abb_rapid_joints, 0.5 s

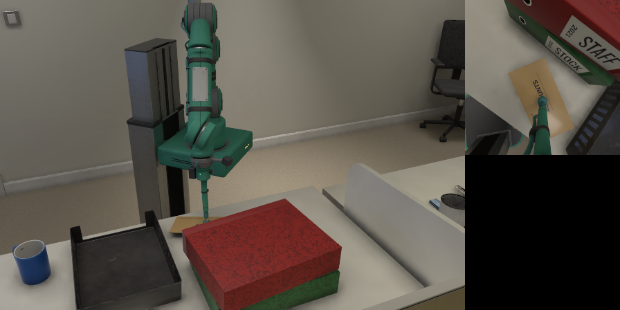R joints 66 -6 46 105 -3 30 99, 252 -397 16, 10 -14 -98, 6 -99 15, 0. Torso joints 497. Camera 770 -1370 824, -36 82 -45, 92 40 -1
MoveAbsJ [65.5,-6.4,45.6,104.8,-3.2,30.5,99.1], vmax, fine, tool0;
g_MoveTo 0.0;
Set_torso [496.5];

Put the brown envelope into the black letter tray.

MoveAbsJ [68.4,-15.6,41.9,108.2,-10.1,32.1,118.3], vmax, fine, tool0;
